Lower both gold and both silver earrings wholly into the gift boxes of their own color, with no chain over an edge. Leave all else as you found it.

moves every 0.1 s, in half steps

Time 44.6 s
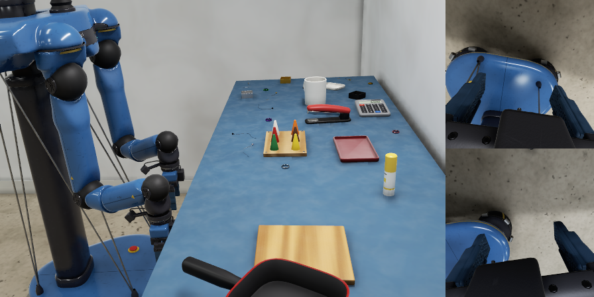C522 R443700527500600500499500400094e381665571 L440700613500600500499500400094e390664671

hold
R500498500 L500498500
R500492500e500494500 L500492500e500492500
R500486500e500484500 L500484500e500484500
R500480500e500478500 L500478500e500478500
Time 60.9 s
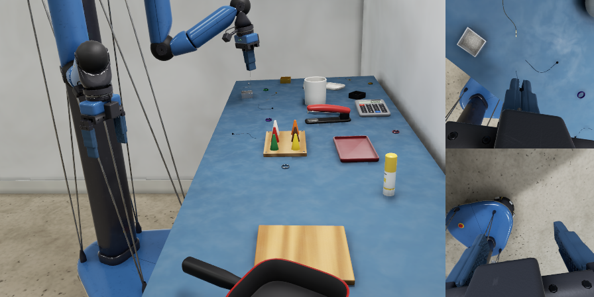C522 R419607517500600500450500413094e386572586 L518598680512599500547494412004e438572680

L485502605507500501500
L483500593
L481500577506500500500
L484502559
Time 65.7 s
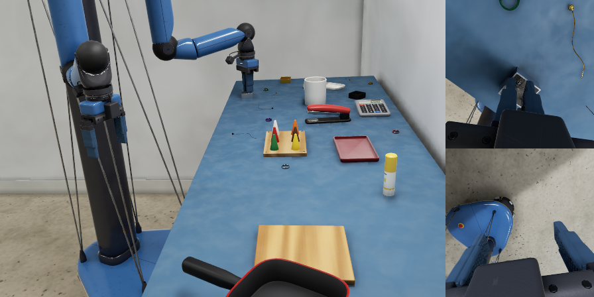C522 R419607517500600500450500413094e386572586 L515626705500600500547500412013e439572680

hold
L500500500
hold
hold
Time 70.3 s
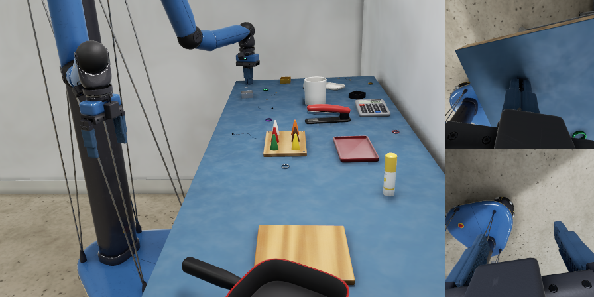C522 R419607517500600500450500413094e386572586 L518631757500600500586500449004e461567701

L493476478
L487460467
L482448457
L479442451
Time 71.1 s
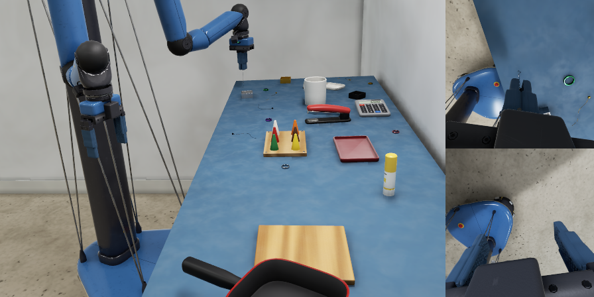C522 R419607517500600500450500413094e386572586 L512610740501600501586500449004e452570690

L496460486503498497500
L501462482504498493500
L501466472505500491500
L503470455505502491500
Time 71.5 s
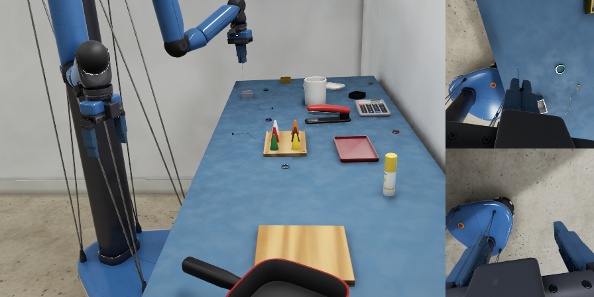C522 R419607517500600500450500413094e386572586 L512601735506600504586497450004e449571687

L505474437504500490500
L506484419500500492500
L507492409
L507496412497500497500
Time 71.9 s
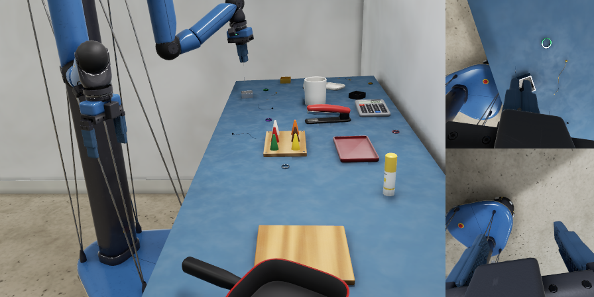C522 R419607517500600500450500413094e386572586 L513598717511599505586493449004e442572681

L505500423
L504500442
L504500460
L502500480
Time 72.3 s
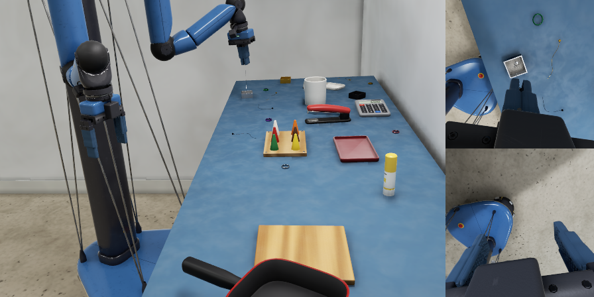C522 R419607517500600500450500413094e386572586 L514598705512599504586492450004e438572679

hold
L500500500499500499500
hold
hold
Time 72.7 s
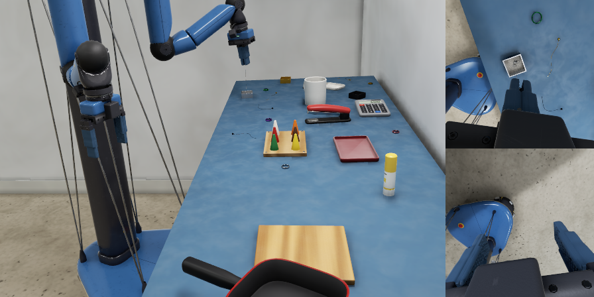C522 R419607517500600500450500413094e386572586 L514598705512599504586491450004e437572679

hold
hold
hold
hold
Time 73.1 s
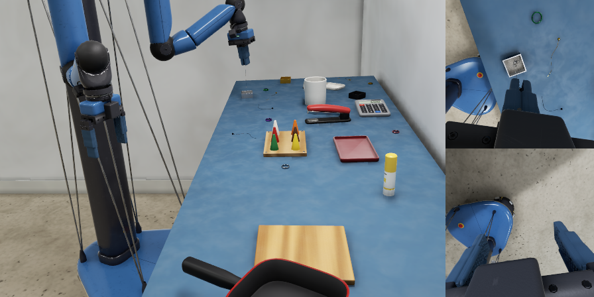C522 R419607517500600500450500413094e386572586 L514598705512599504586491450004e437572679

hold
hold
hold
hold
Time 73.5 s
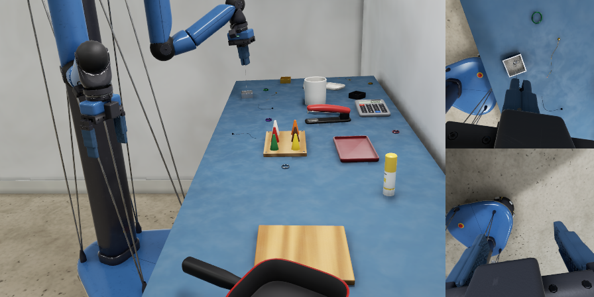C522 R419607517500600500450500413094e386572586 L514598705512599504586491450004e437572679

hold
hold
hold
hold
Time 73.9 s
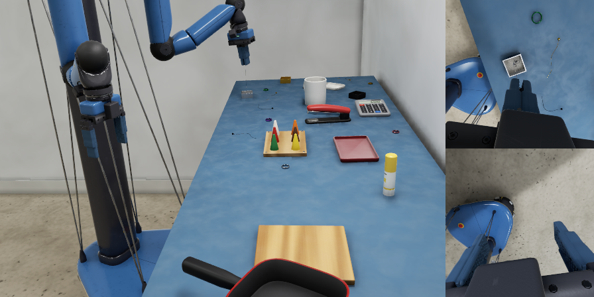C522 R419607517500600500450500413094e386572586 L514598705512599504586491450004e437572679

hold
hold
L500510500499500504500
L501518501497500506500
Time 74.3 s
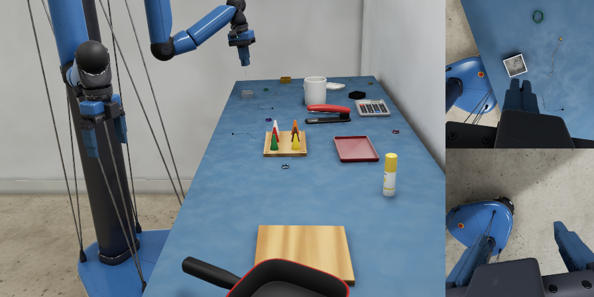C522 R419607517500600500450500413094e386572586 L514600705510599503586493450004e438572679

L503526500499500507500
L503532500498500509500
L501534501496500510500
L500536500496500510500
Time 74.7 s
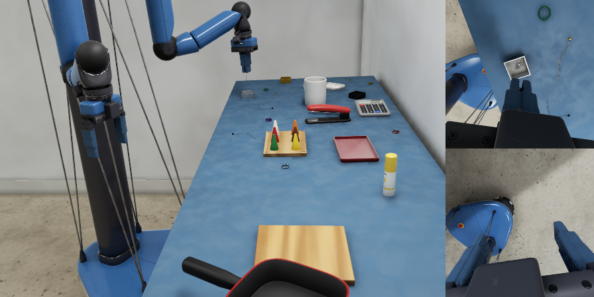C522 R419607517500600500450500413094e386572586 L514606705504600501586497450004e440572680

L500536500
L500536500499500504500
L497536500
L500536500
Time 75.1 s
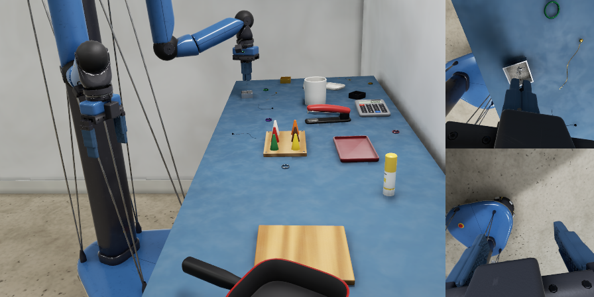C522 R419607517500600500450500413094e386572586 L514615705500600500587500450004e440572680

L500536500
L499536499
L500532500
L500528500
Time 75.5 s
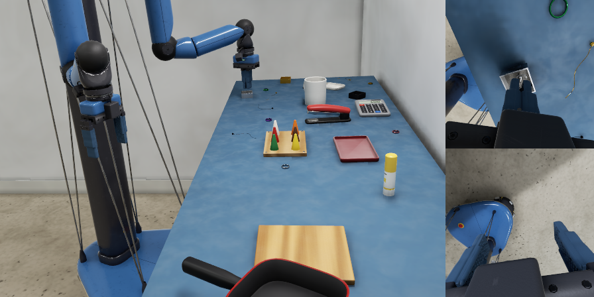C522 R419607517500600500450500413094e386572586 L514623705500600500587500450004e439572679

L500522500
L500514500500500500510
L500506500500500500509
hold
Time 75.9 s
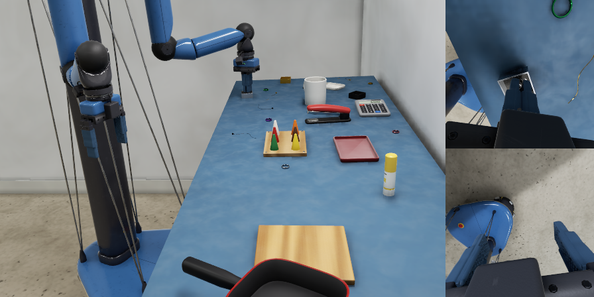C522 R419607517500600500450500413094e386572586 L514626705500600500587500450004e439572679

L500500500
hold
hold
hold
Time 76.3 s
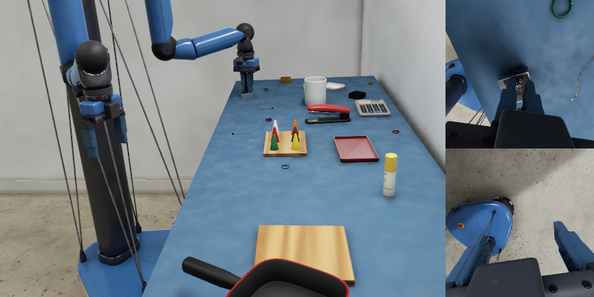C522 R419607517500600500450500413094e386572586 L514626705500600500587500450013e439572679

hold
hold
hold
hold
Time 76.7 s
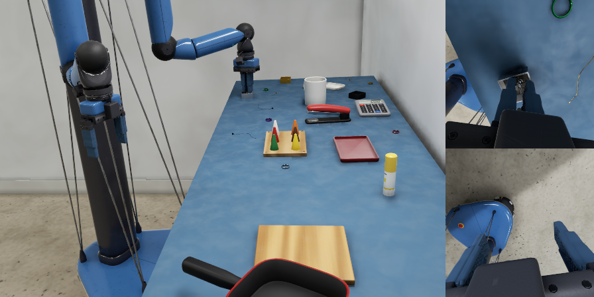C522 R419607517500600500450500413094e386572586 L514626705500600500587500450013e439572679

hold
hold
hold
hold
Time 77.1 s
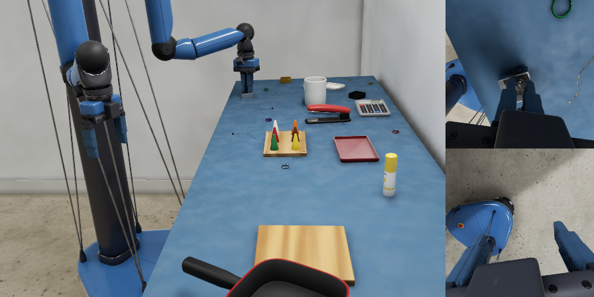C522 R419607517500600500450500413094e386572586 L514626705500600500587500450013e439572679

hold
hold
hold
hold
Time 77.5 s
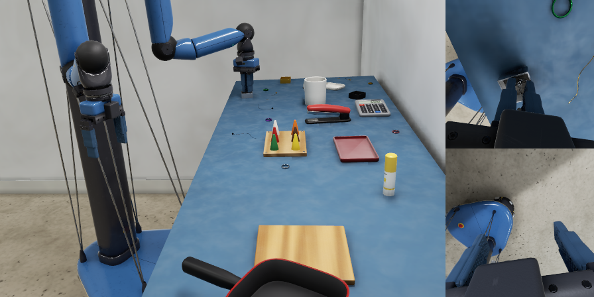C522 R419607517500600500450500413094e386572586 L514626705500600500587500450013e439572679

hold
hold
hold
hold
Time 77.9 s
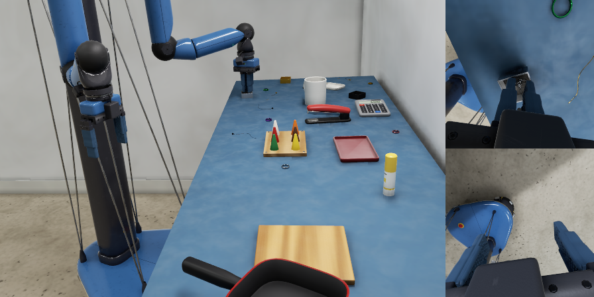C522 R419607517500600500450500413094e386572586 L514626705500600500587500450013e439572679

hold
hold
hold
hold
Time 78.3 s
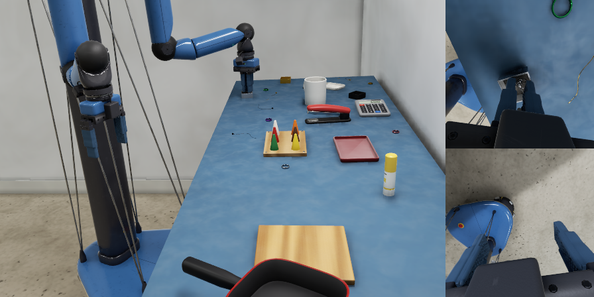C522 R419607517500600500450500413094e386572586 L514626705500600500587500450013e439572679

hold
hold
hold
hold
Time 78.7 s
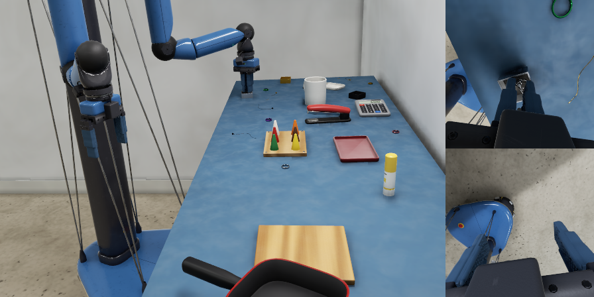C522 R419607517500600500450500413094e386572586 L514626705500600500587500450013e439572679

hold
hold
hold
hold
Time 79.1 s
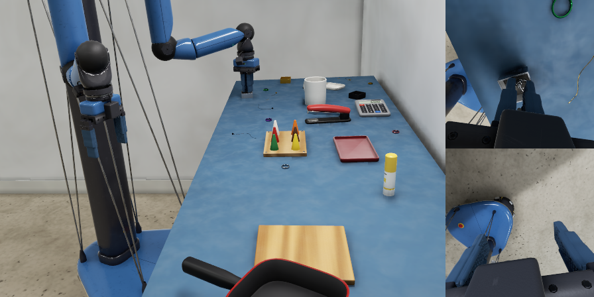C522 R419607517500600500450500413094e386572586 L514626705500600500587500450013e439572679

hold
hold
L507484501500498500500
L519468503500496500515
L540464507500490500500
